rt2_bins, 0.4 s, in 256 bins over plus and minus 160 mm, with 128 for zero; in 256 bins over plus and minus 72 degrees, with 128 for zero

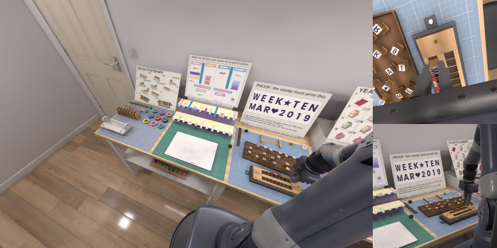R 410 -229 68, 1 -1 -100, -100 4 -1, 14. Base. Camera 16 181 686, 65 24 -72, 35 -94 0

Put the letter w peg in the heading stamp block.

0 131 129 122 128 128 130 254 128 128 128
